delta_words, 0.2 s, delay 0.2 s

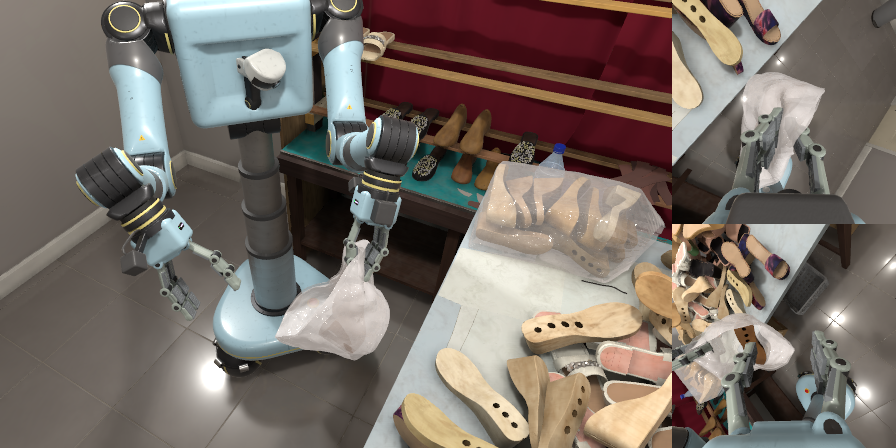R -190 557 451, 52 82 -24, -85 48 -20, 69. L 38 581 524, -22 87 -43, -93 -32 -17, 2. Camera 895, 0 67 74, 100 0 0

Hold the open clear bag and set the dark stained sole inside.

R right 0 tipaway 0 L right 86 up 1 away 68 ccw 18 tipright 1 close 1
